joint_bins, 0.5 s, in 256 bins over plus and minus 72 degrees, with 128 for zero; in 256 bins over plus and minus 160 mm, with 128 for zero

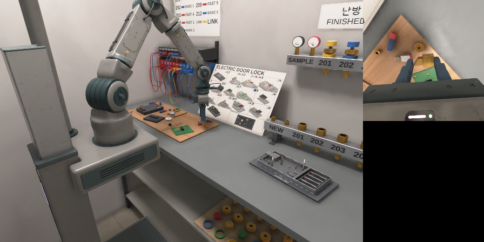R joints -23 38 -28 115 32 34 11, 515 0 76, 0 0 -100, -62 -78 0, 43. Torso joints 544. Base. Camera -220 -750 511, 57 72 -40, 77 -64 -5

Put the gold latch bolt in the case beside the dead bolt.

156 126 131 128 124 128 88 89 129 128 128 128
